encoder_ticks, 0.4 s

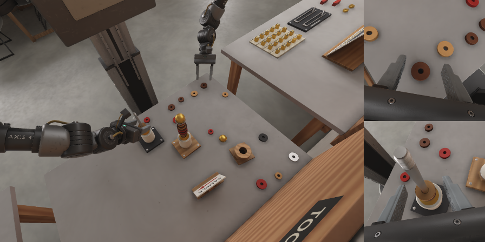R joints 77 33 -126 102 -23 18 -146, 359 -113 151, -36 61 -70, 86 51 1, 59. L joints 29 65 -123 111 40 -12 -141, 249 309 59, 51 -49 -71, -70 -72 0, 59. Torso joints 867. Base. Camera 788 -123 756, -48 22 -85, 57 81 -11
2921,2428,610,3211,1783,2257,389,59,2375,2786,645,3310,2505,1915,447,59,867,0,0,2048

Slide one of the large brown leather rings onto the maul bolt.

2981,2483,623,3265,1757,2270,422,59,2374,2786,645,3311,2505,1915,446,59,867,0,0,2048
